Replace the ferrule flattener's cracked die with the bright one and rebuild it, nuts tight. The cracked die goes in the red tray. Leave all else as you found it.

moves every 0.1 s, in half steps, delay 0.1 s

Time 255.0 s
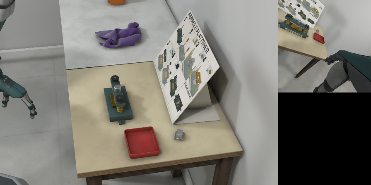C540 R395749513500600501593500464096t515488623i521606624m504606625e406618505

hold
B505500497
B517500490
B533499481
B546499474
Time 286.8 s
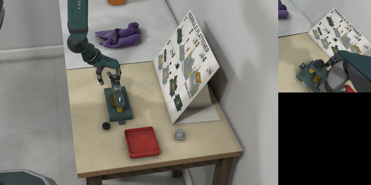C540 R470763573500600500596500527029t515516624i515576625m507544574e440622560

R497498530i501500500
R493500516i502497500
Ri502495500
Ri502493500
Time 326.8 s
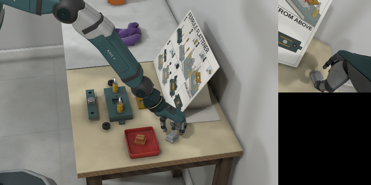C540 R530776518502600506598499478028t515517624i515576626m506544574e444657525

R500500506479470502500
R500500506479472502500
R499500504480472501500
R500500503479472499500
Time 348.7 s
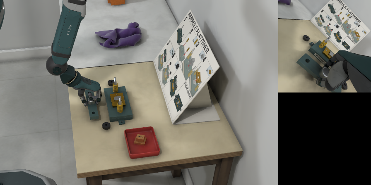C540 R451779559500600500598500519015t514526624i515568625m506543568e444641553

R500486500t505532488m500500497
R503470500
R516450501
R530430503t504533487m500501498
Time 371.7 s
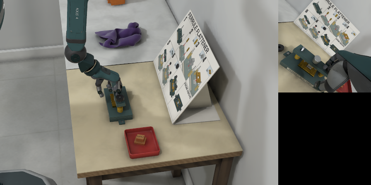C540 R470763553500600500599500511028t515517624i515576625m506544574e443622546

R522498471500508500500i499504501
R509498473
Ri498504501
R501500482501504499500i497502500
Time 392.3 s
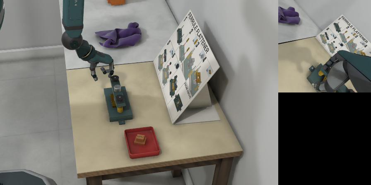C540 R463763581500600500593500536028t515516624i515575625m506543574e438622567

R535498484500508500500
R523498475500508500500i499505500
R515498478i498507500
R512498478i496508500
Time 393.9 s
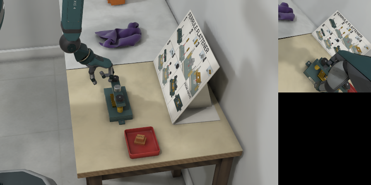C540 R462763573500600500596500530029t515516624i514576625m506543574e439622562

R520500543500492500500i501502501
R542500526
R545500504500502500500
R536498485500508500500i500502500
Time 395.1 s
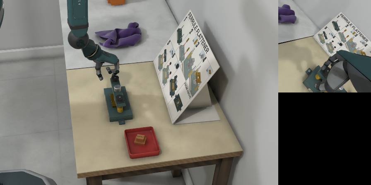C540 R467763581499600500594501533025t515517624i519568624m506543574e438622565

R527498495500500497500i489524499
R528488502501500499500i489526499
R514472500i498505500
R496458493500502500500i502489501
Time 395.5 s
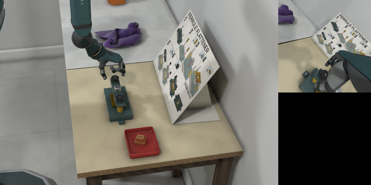C540 R472761581500600500594500534037t515517624i511593624m506543574e438622565

R484456479500504500500i503485501
R473462458500508500500
R463466437500512500500i502495500
R454470426500514500500
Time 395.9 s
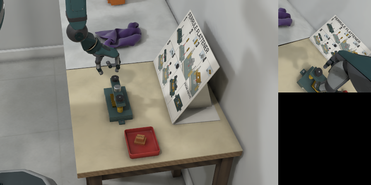C540 R467753576500600501595500530030t515516624i514578626m506543574e436613563

R450474419500516500500
R450476419500518500500
R453478419500520500500
R457482429499518501500
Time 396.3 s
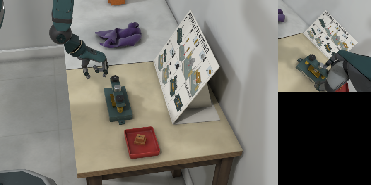C540 R456747560500600501598499518029t515517624i515577625m506543574e436607553

R464484442499514501500
R475488460499510501500
R488494478500506500500
hold
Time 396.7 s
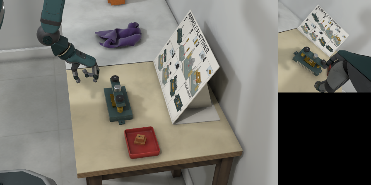C540 R449744549500600501600500508029t515517624i515577625m506543574e436604545

hold
hold
hold
hold
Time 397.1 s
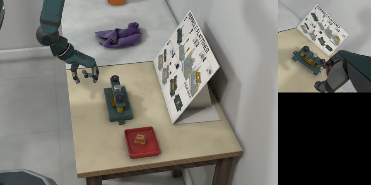C540 R449744549500600501600500508029t515517624i515577625m506543574e436604544

hold
hold
hold
hold
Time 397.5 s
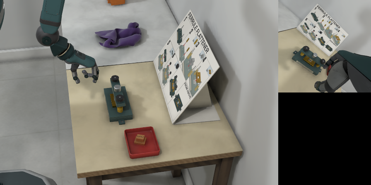C540 R449744549500600500600500508029t515517624i515577625m506543574e436604544

done
